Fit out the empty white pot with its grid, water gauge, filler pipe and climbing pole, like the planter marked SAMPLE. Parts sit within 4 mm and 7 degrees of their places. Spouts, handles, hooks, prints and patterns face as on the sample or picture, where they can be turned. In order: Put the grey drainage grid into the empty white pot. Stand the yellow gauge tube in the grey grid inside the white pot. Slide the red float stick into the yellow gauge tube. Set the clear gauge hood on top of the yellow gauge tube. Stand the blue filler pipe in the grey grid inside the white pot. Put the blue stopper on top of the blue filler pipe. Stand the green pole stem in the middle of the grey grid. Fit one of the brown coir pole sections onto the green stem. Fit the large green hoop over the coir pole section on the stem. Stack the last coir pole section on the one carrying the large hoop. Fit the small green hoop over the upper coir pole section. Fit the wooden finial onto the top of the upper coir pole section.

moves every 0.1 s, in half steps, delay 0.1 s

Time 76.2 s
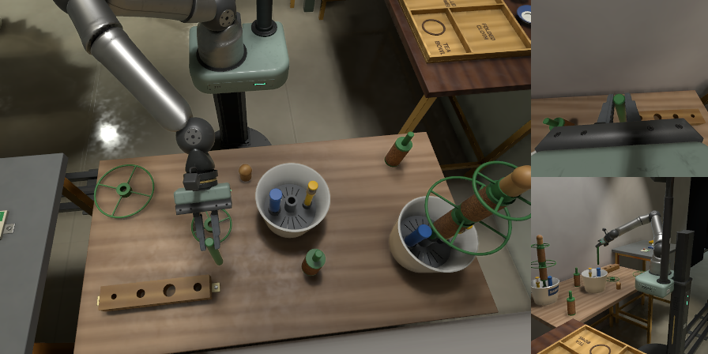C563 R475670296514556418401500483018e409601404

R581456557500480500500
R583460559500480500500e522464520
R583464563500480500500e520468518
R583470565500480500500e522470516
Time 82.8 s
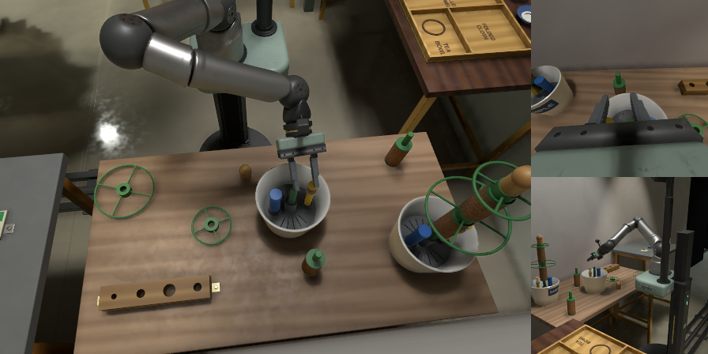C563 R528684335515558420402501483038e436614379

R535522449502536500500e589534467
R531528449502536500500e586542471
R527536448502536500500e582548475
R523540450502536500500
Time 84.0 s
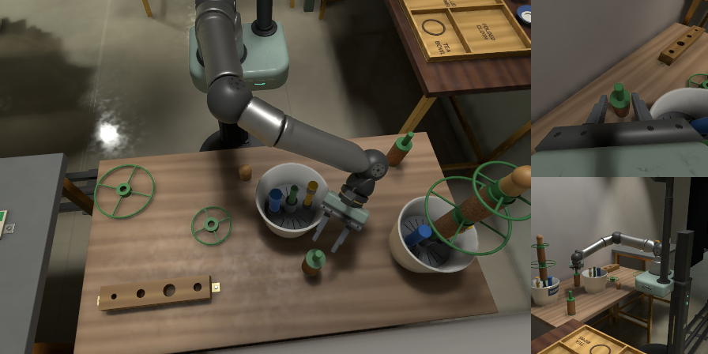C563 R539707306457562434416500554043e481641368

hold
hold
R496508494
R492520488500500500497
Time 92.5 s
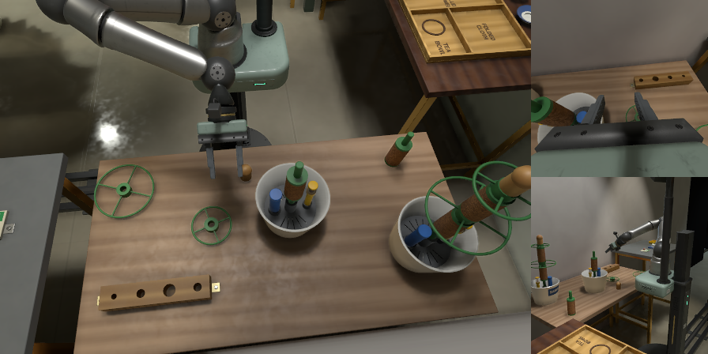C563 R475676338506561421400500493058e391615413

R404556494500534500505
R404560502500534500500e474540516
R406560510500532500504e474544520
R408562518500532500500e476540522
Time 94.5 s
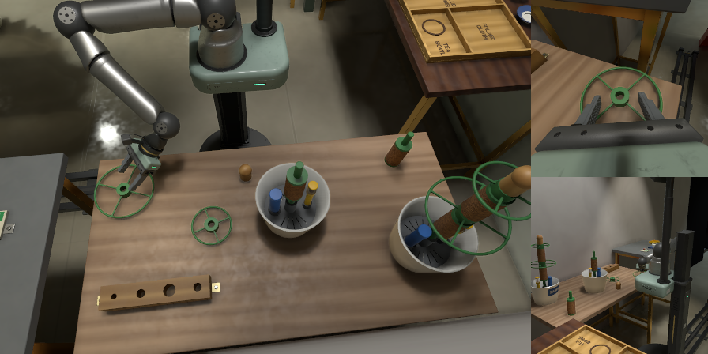C563 R391733363437561453441500580067e370653444

hold
R496510496
R488520490500500500497
R482532484
R478540482500500500493
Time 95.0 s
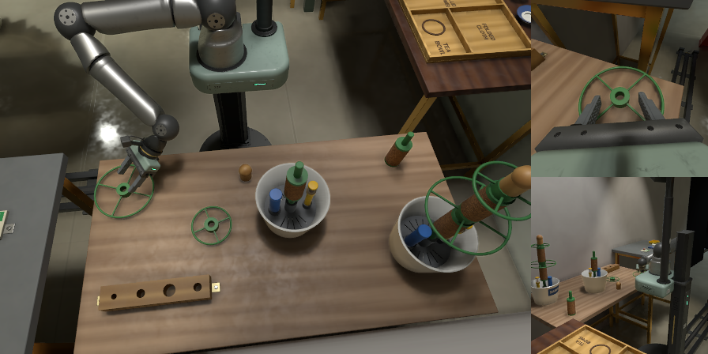C563 R390735362436561453441500580066e370654443

R480536486
R486522492
R492510496
R498504498
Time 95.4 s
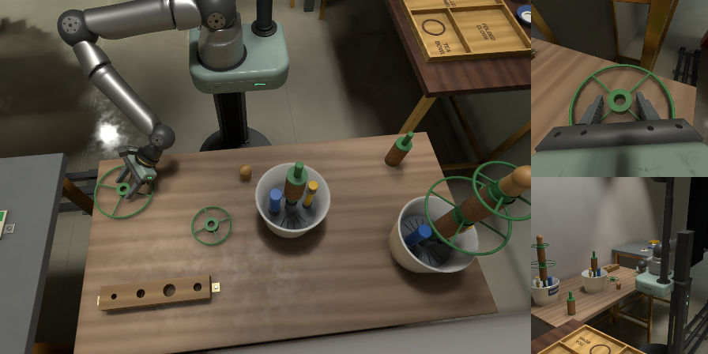C563 R386742359436561453441500581059e370658442

hold
R502500500500500500460
R500500500500500500460
R500500500500500500460
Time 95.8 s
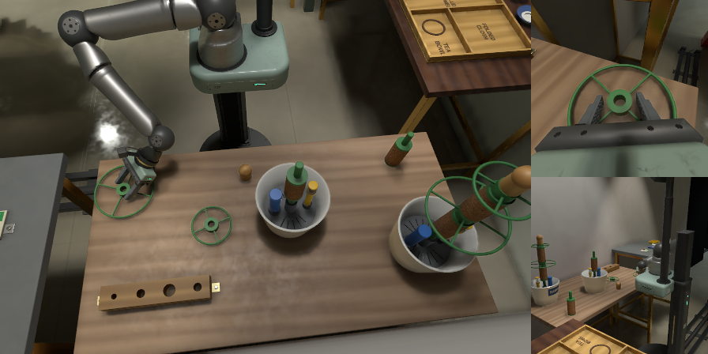C563 R386743359436561453441500580047e371658442

R500500500500500500490
R500500500500500500490
R500500500500500500490
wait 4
R500486500
R502470500
R516448496500496500500
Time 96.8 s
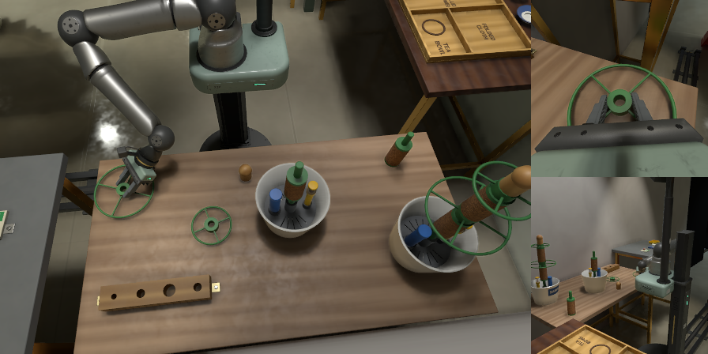C563 R385742359436561453441500580042e370657442

R532430491500494500500e500458498
R554426485500490500500e504462486
R570430481500486500500
R578432477500484500500
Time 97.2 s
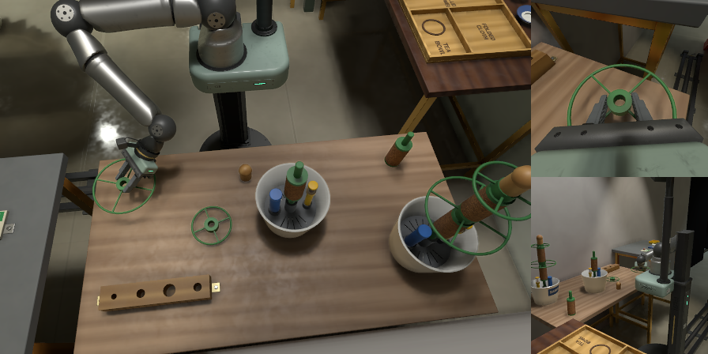C563 R393728357439561450437500577042e371649441

R582436473500482500500
R582438473500482500500
R580436473500482500500
R578434473500482500500e521468458
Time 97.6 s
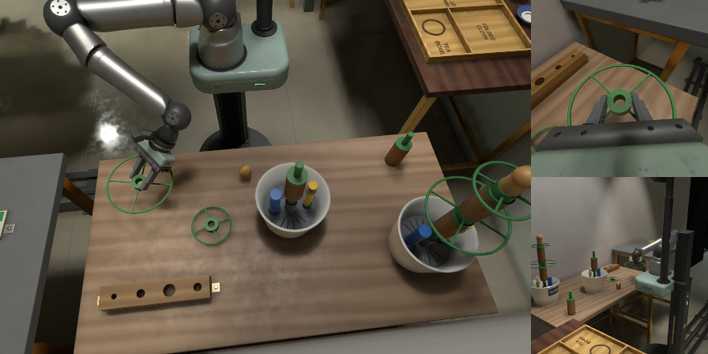C563 R411713351446561442427500568042e374641432

R576432471500482500500e521468462
R574428471500480500500e525462466
R572426473500480500500
R570424477498480500500
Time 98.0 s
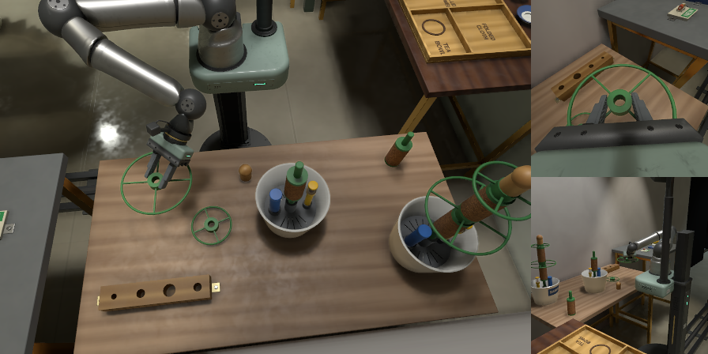C563 R426700346454562436419500559042e379632423

R572424479498480500500
R574424481500478500500
R578428485500476500500e524466480
R582434489500476500500e524472476
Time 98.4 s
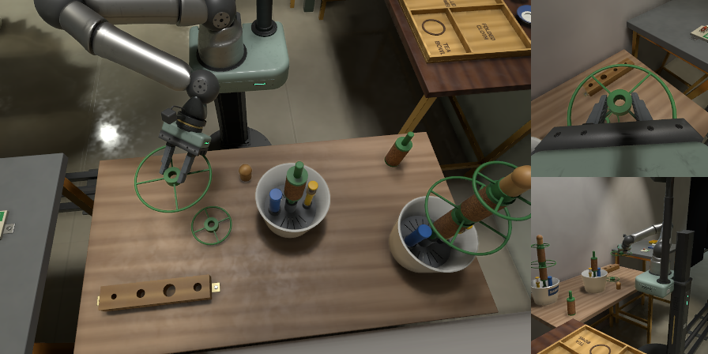C563 R445681341466561429410500543042e385622418

R586438491500476500500e530472473
R594446496500474500500
R598454500498474500500
R602460500498474498500e541482459
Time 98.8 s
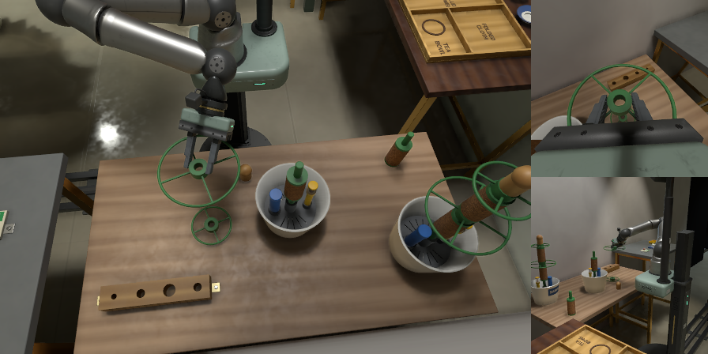C563 R465667339480562424403500525042e392615412

R606466502500474498500e545488455
R606474504500474500500e551488453
R606478504500474500500e555488453
R606484506500474500500e557492453
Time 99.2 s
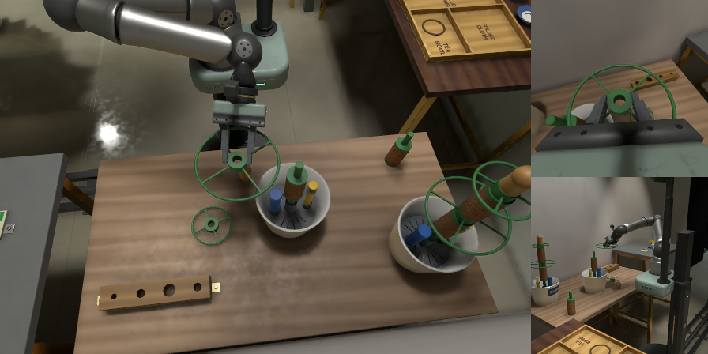C563 R488659340496561421400500506042e402611402

R606488506500476500500e561494453
R600492506500478500500e559496457
R586496503500480500500
R560502503500486498500
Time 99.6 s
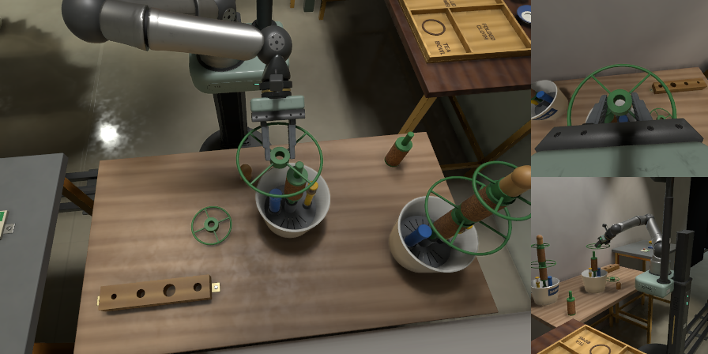C563 R511656341510561422401500487042e416609392

R538504503500492498500
R516502502
hold
R498500500
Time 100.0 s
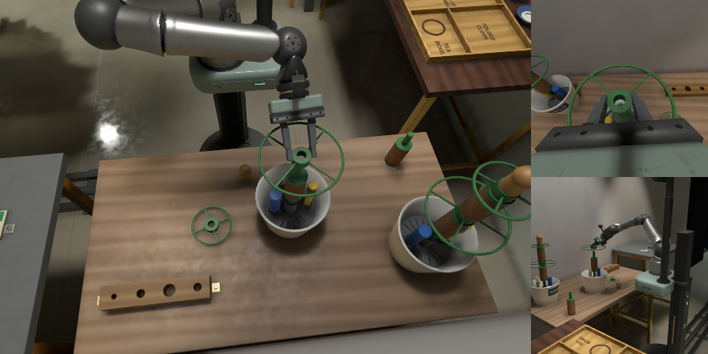C563 R521657341516561423402500480042e422609388

hold
R500502500
R500512498
R500522496
R500524498
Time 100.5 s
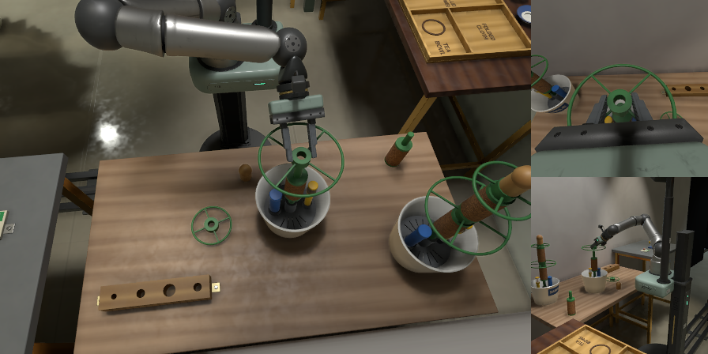C563 R521658341516561423402500480042e422610388

R500524500
R500524502e500516492
R500526502e500518490
R500528500
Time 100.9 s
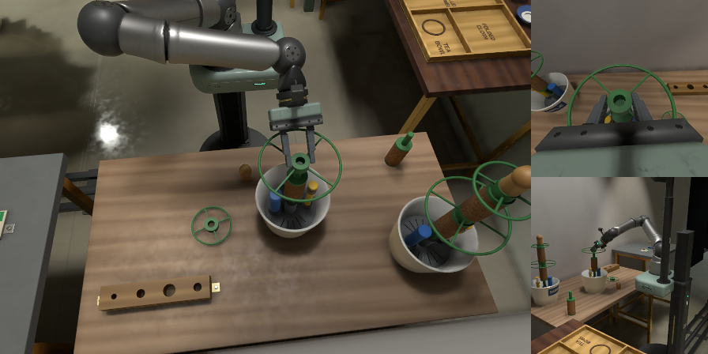C563 R521663341516561423402501480042e422612386

R500530500
R500536500
R500536500
R500530500
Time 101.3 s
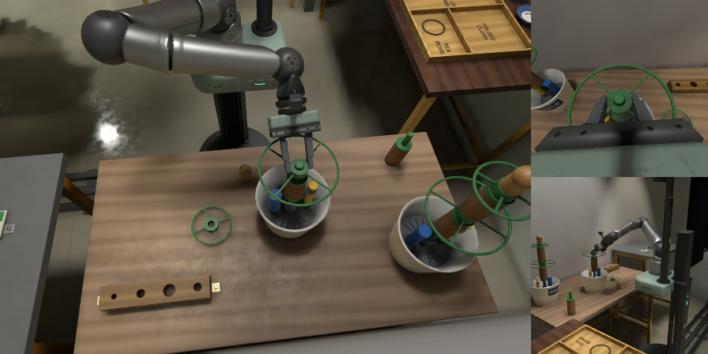C563 R521670341516561423402501480042e423616384

R500520500
R500510500
hold
hold
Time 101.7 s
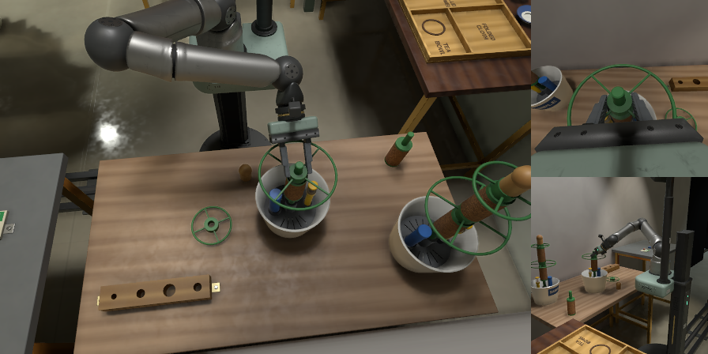C563 R521675341516561423402501480042e424618382

R500500500500500500514
hold
R500500500
hold
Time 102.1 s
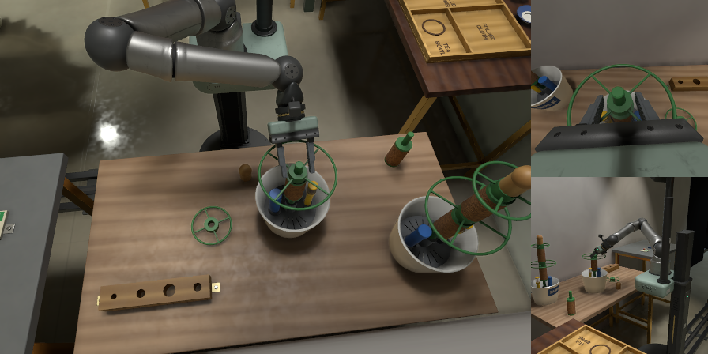C563 R521675341516561423402501480056e424618382

R498494504
R498484512
R498468524e494486510
R497452536500498500500
R511452550500492500500
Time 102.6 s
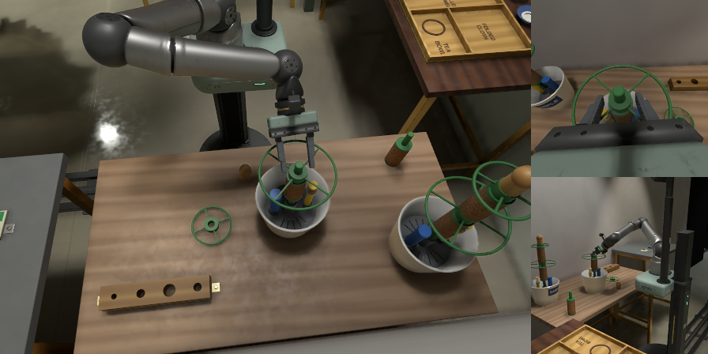C563 R520671344516561423402501480056e423616384

R537466567498486500500
R563488573498480500496e544486485
R579506571498476500500e560498473
R587518565500474498497e571504469
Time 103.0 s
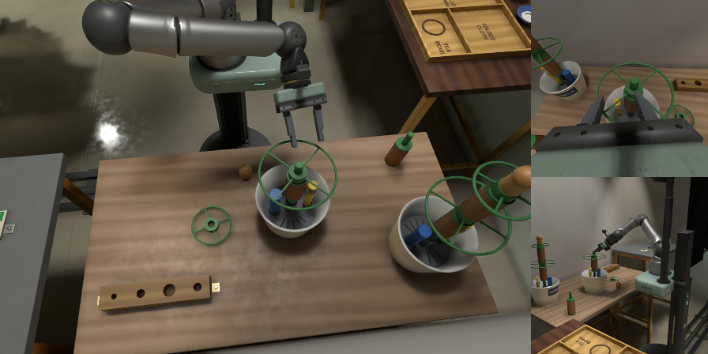C563 R528664358524560424405500470052e427610385

R589528562500474498500e579510467
R589536556498474500500e587516467
R591540552498474500500e587524469
R591542550500474498496e584530473
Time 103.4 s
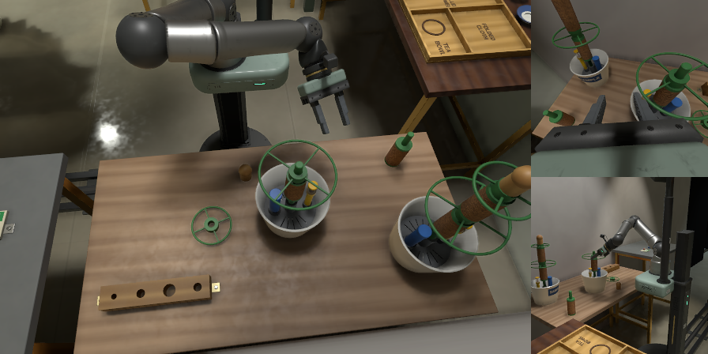C563 R548670372539559430412500452049e445612377

R589546546500476498500e584532477
R589550544498476500500e586538479
R589552544498474500500
R587552539500476498500
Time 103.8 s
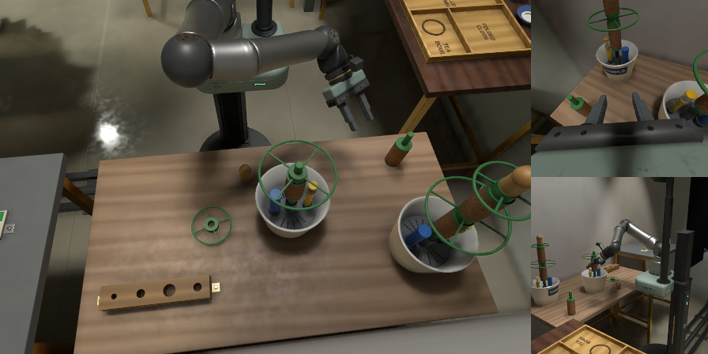C563 R568680382552559438423500436045e465619372

R585554537500478498500
R585558535498476498500
R585560531498476498500e566556499
R580560527500480498500e560558501
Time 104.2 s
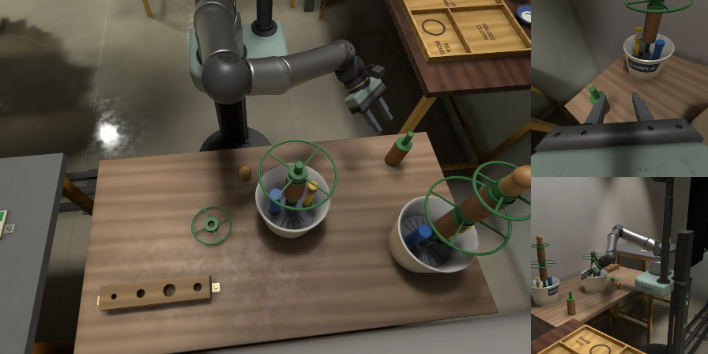C563 R588693391563557448436500423045e482629371

R572558525500482500500e554552505
R556548519500486500500e542538507
R536534509500490498500e524528504
R520518502e512516502
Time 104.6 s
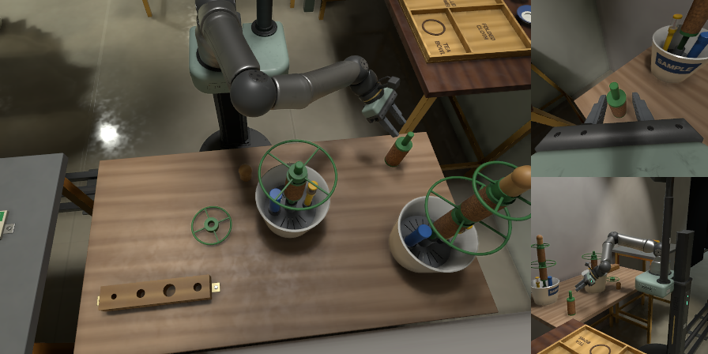C563 R604705396569557456447500415045e494640372

Re504508500
hold
hold
hold
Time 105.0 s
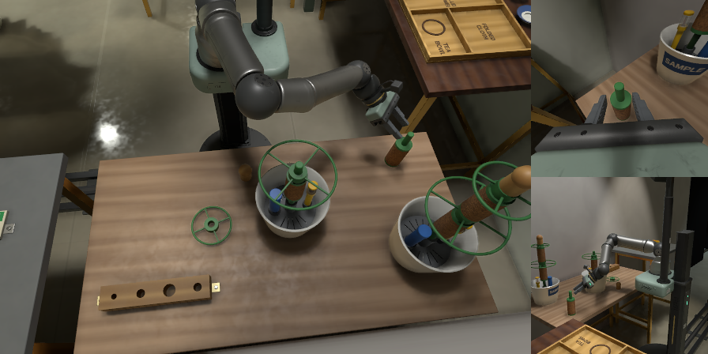C563 R606708397571557458449500414045e496642372

R506508496
R512518490500500500496
R520532484
R526538482500500500493
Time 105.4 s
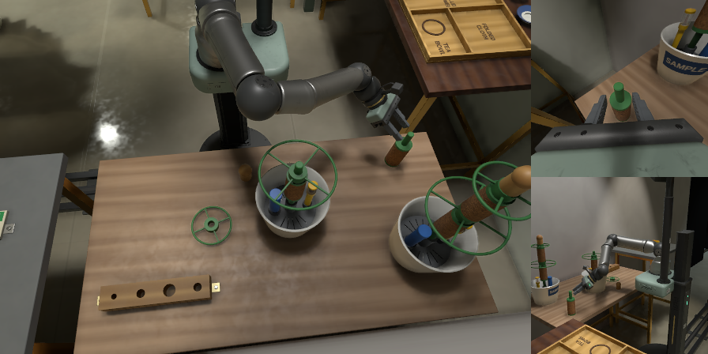C563 R607710396571557458449500414041e497644372

R524532486
R514522492
R506512496
hold
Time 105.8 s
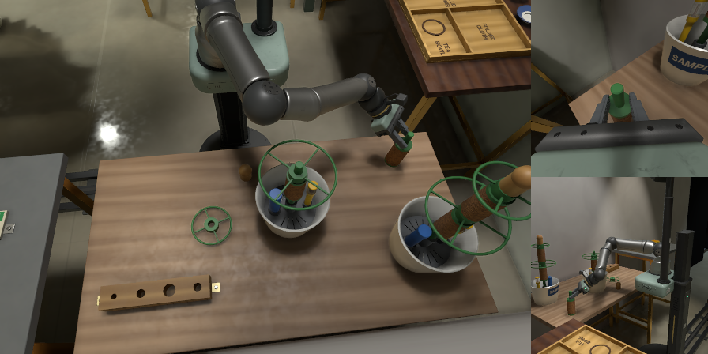C563 R612716393571557458449500414034e500649373

R500500500
R500500500500500500466
R500500500
hold
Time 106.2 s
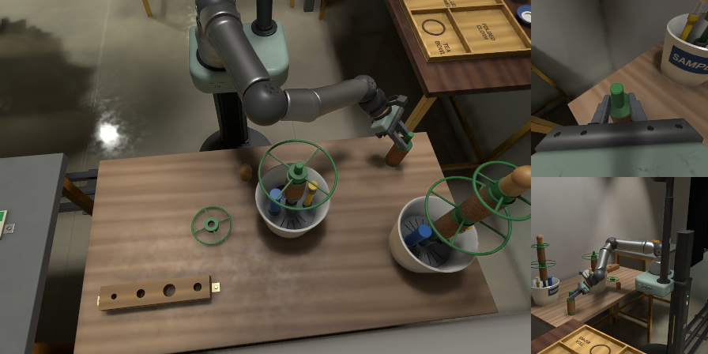C563 R613717392571557458449500414019e500649373

hold
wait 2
R500486500
R496470498
R480454490
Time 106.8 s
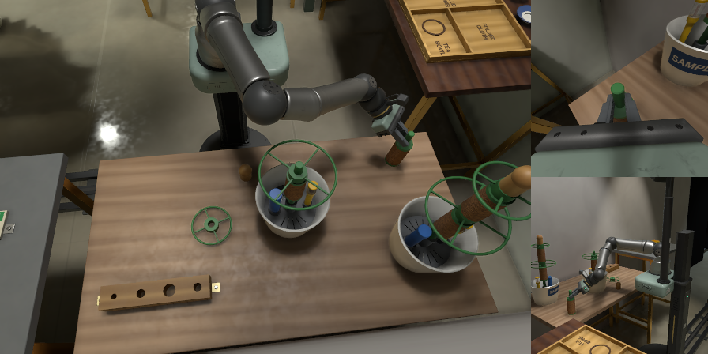C563 R612715392571557458449500414018e500648373

R462442479500502500500
R449432469500504500500
R441424465500506500500
R437420465500506500500e426436497
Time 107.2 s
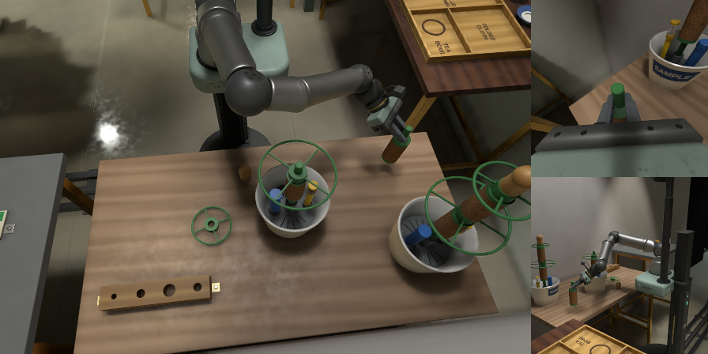C563 R603701387570557456447500415018e491638371

R439418465500506500500e420436501
R439418465500506500500e422434509
R439420465500506500500e420434515
R439420465500506500500e422434523
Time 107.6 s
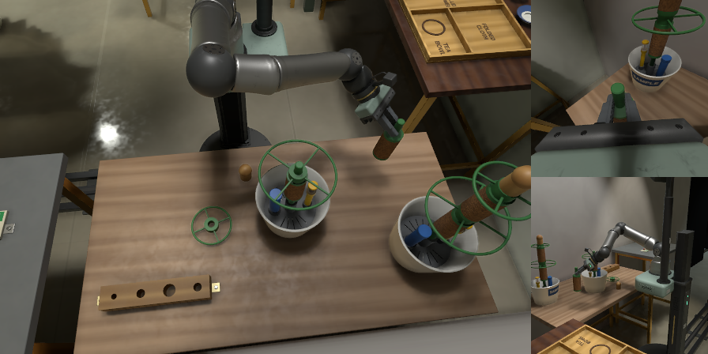C563 R589683380568557453443500418018e473623371

R439418465500506500500e420436529
R439418465500508500500e421440535
R439418465500508500500e421444541
R441418465500506500500e423448545
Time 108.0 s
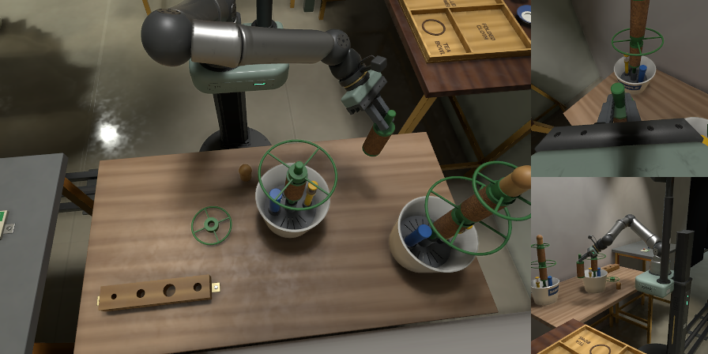C563 R575665372565557450439500421018e455609377

R439418463498506500500e425452549
R437420463498508500500e427460549
R437422463500510500500e431468549
R435424461500510500500e433476549
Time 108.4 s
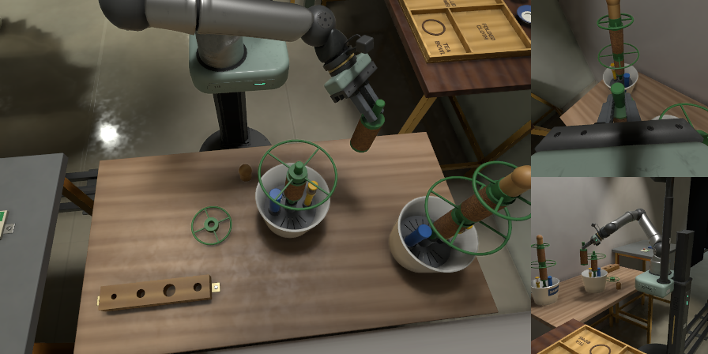C563 R561646364562557446434500425018e437598388

R433426461500508500500e435486545
R429428461500510500500e437494541
R425434459500512500500
R419446453500512500500
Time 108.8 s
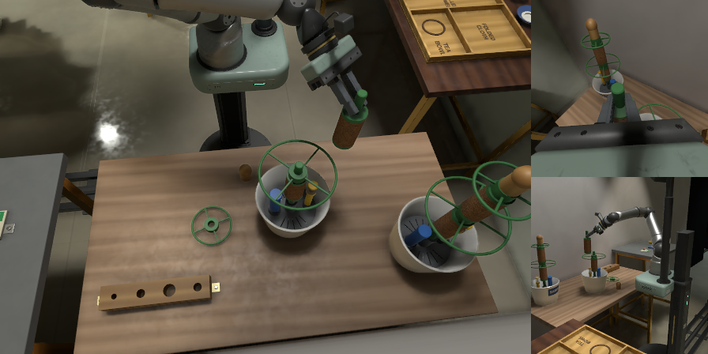C563 R545630355558557441429500430018e423594398

R415462451500512500500
R417490453500512498500
R425514457500512498500e452528517
R449524469498508500500e468522509
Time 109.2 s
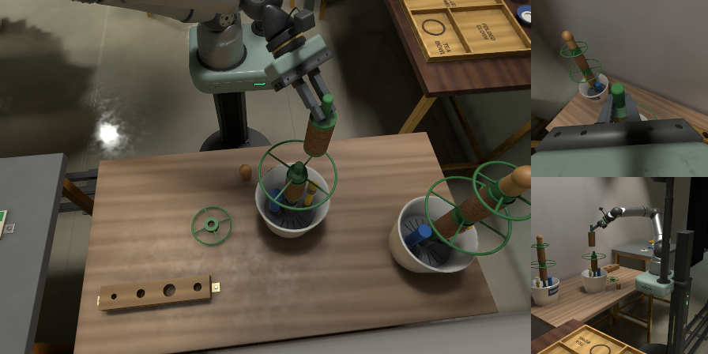C563 R527624345553556437423501436018e410597406

R474524486500504502500e484512504
R492514496
R498504498500502500500
hold
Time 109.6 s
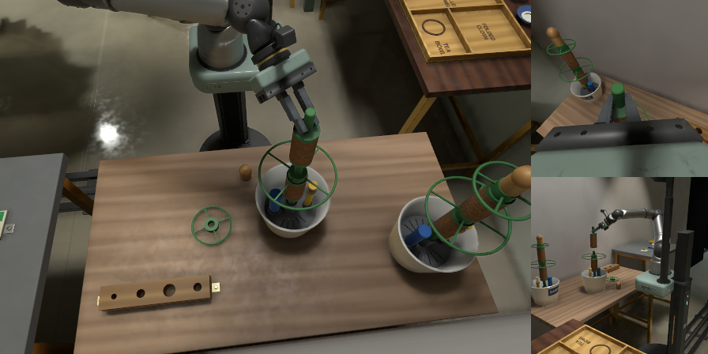C563 R521628341550557435421500439018e406601407

hold
R500514500
R500528500
R502532500
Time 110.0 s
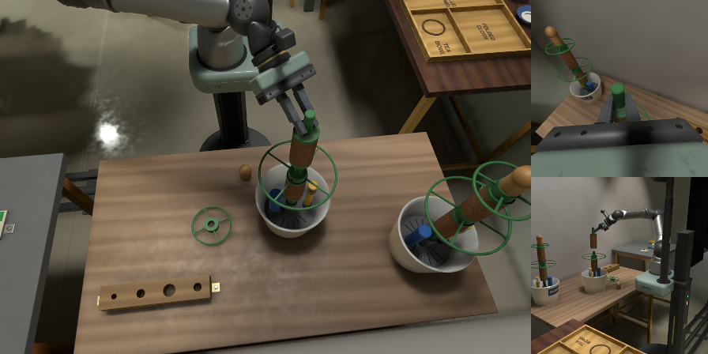C563 R521630341550556434421500439018e406601407

R502530500
R500528502
R500526502
R500530502
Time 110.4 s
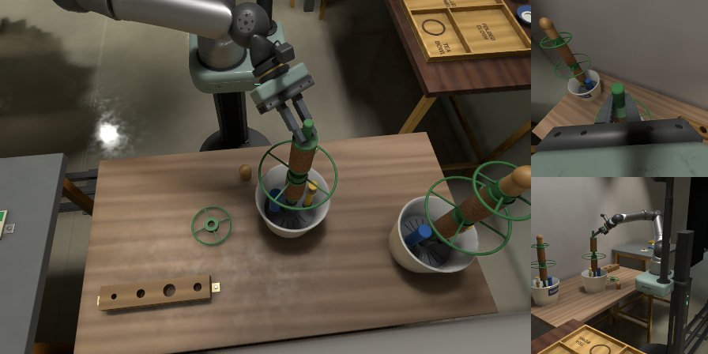C563 R521637342550556434421500439018e405602406

R500538500
R500538500e496522486
R502532500500500498500e496522486
R502526498e496516490
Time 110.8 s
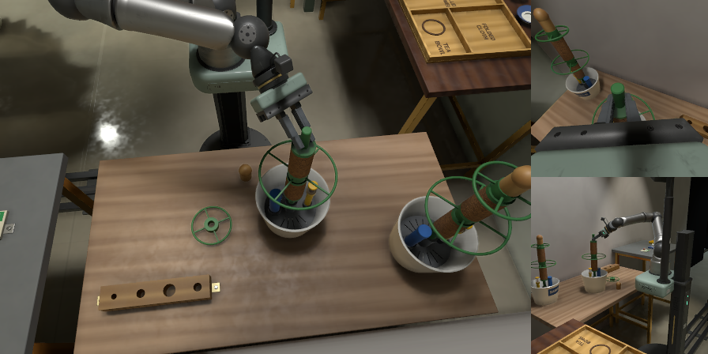C563 R522644342551556434421500439018e405605404

R500526498500500498500
R500528496
hold
hold
